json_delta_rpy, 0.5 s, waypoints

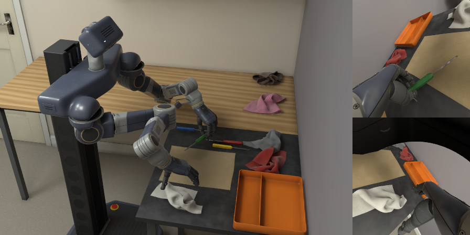R 439 -241 143, 0 0 -100, 82 58 0, 96, tips 15 -12 123, 21 106 124, 4 106 125, -13 107 122, -28 104 102. L 441 195 68, 2 4 -100, -89 45 0, 12, tips 14 -33 124, 20 -60 126, 4 -60 125, -12 -53 122, -28 -55 109. Base. Camera 761 -1295 1129, -25 81 -54, 96 29 -1

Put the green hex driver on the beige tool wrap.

{"right": {"position": {"x": 0.8, "y": 0.2, "z": -0.5}, "rotation": {"roll": 0.1, "pitch": -0.1, "yaw": -0.5}}, "left": {"position": {"x": -55.6, "y": -58.4, "z": -10.0}, "rotation": {"roll": -0.1, "pitch": 0.0, "yaw": 20.0}, "grip": 0.00, "thumb": {"thumb_x": 1.6, "thumb_y": -23.0, "thumb_z": -8.9}, "index": {"index_x": 0.1, "index_y": 15.3, "index_z": -5.9}, "middle": {"middle_x": 0.2, "middle_y": 7.8, "middle_z": -2.8}, "ring": {"ring_x": 0.0, "ring_y": 0.1, "ring_z": 0.0}, "little": {"little_x": 0.1, "little_y": 0.0, "little_z": 0.0}}, "base": {"forward": -0.3, "left": 0.0, "turn_left": 0.0}}
